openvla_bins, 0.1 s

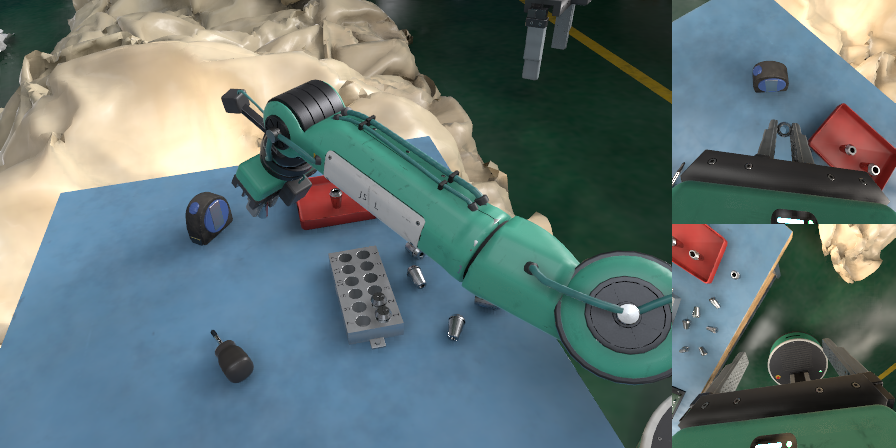R 302 -244 790, 8 78 62, 57 -55 61, 110. L -106 -31 790, -34 42 84, 70 -48 52, 19. Camera 545, -7 -78 -62

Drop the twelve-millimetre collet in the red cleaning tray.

128 128 128 128 128 128 255 140 117 140 129 132 132 0
